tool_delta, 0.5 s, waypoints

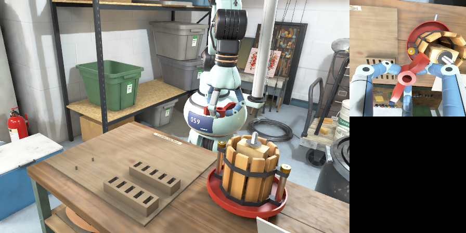R 142 289 692, 0 100 1, 46 1 -89, 28, tips 0 -24 132, 19 11 132, -18 10 132. Base. Camera 549, 2 39 92, 100 -4 0

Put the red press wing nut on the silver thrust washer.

R556586502499500456486t500509495i490491493m509494494 B500500500
